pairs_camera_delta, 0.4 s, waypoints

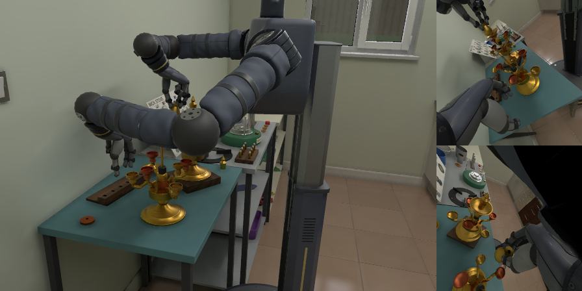R -144 -139 1226, -3 94 34, 83 -17 53, 11, tips 16 32 124, 24 57 125, 5 60 125, -10 43 56, -22 42 51. L -269 61 1027, -2 94 33, -23 32 -92, 50, tips 15 -14 125, 24 -79 125, 6 -80 126, -10 -41 66, -22 -40 60. Base. Camera 656, 3 -94 -33

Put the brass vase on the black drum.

R: position x=-34 y=+52 z=-60 rotation rx=+0.0 ry=-12.8 rz=-4.2 grip=-10 thumb thumb_x=+2 thumb_y=+17 thumb_z=-5 index index_x=-3 index_y=-7 index_z=-3 middle middle_x=+0 middle_y=-11 middle_z=-5 ring ring_x=+0 ring_y=+0 ring_z=+0 little little_x=+0 little_y=+0 little_z=+0 | L: position x=+1 y=-1 z=+0 grip=+1 thumb thumb_x=+0 thumb_y=+0 thumb_z=+0 index index_x=+0 index_y=+0 index_z=+0 middle middle_x=+0 middle_y=+0 middle_z=+0 ring ring_x=+0 ring_y=+0 ring_z=+0 little little_x=+0 little_y=+0 little_z=+0 | base forward=+0 left=+0 turn_left=+0.0
